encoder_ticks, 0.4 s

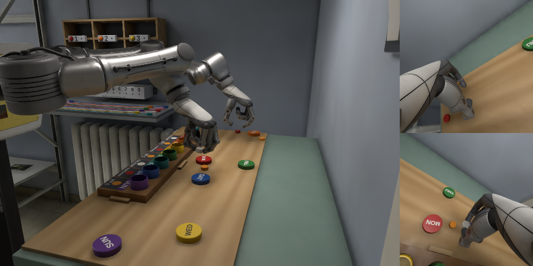R joints 88 18 -65 67 -126 87 -109, 695 98 931, -8 -1 -100, 99 -13 -8, 7, tips 17 35 122, 18 70 124, 7 47 74, -11 44 66. L joints 76 72 -80 95 69 -58 55, 740 401 931, -10 -1 -100, -99 -13 10, 18, tips 16 -27 123, 17 -75 124, 7 -47 80, -11 -44 71. Torso joints 642. Base. Camera 948 -630 1208, -31 91 -28, 95 32 0
3050,2258,1307,2805,617,3033,804,7,17,35,122,18,70,124,7,47,74,-11,44,66,2912,2871,1141,3127,2838,1389,2674,18,16,-27,123,17,-75,124,7,-47,80,-11,-44,71,642,0,0,2048

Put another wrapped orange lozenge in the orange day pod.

3004,2358,1328,2974,724,3026,673,0,17,38,121,18,67,123,7,47,74,-11,44,66,2898,2780,1135,2908,2825,1480,2601,18,15,-27,123,17,-76,124,7,-47,80,-11,-44,71,641,0,0,2048
